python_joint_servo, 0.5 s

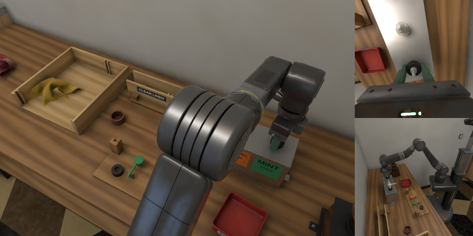R joints -12 52 52 0 76 -87, 706 76 157, 0 0 -100, 99 16 0, 37. Torso joints 449. Camera 183 -73 805, 44 48 -76, 73 -68 -1
arm.servo_j([-0.216, 0.900, 0.910, 0.002, 1.327, -1.521])
arm.gripper.move(0.037)
torso.move(0.449)

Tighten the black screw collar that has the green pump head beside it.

arm.servo_j([-0.216, 0.900, 0.913, -0.001, 1.325, -0.406])
arm.gripper.move(0.032)
